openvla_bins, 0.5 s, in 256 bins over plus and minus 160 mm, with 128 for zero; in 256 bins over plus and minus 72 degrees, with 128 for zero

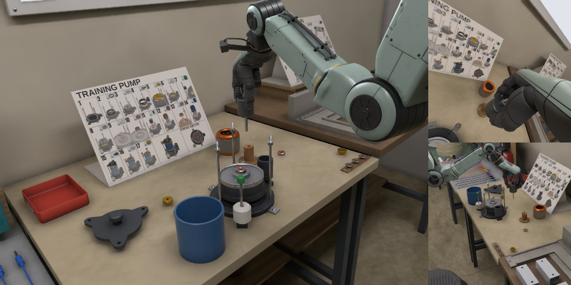R 88 -115 970, 6 91 41, -18 -39 90, 37, tips 20 27 149, 31 83 151, 8 83 149, -13 52 68. Base. Camera 516, -6 -91 -40

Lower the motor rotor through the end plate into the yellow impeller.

114 115 51 126 95 114 49 128 128 128 128 128 128 128 128 128 128 128 128 128 128 128
